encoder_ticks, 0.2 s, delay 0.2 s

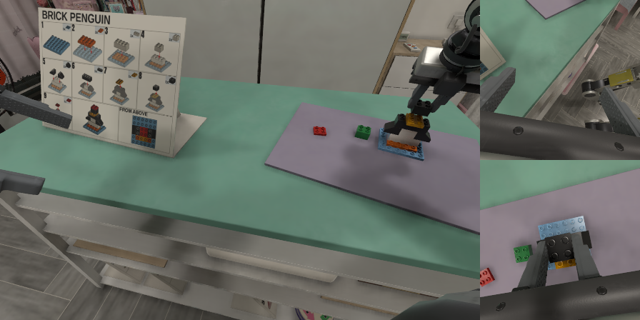R joints -40 82 61 103 -113 96 51, 366 -580 120, 28 -34 -90, -77 -63 0, 30. L joints 61 41 -32 104 -69 90 -41, 413 100 181, -8 -78 -62, -99 16 -7, 110. Torso joints 275. Base. Camera 117 -33 355, 68 -30 -67, -40 -92 0
1589,2975,2747,3224,758,3145,2634,30,2739,2519,1680,3235,1261,3074,1578,110,275,0,0,2048

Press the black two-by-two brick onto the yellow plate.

1582,2964,2733,3234,749,3128,2641,0,2739,2519,1680,3235,1261,3074,1578,110,275,0,0,2048
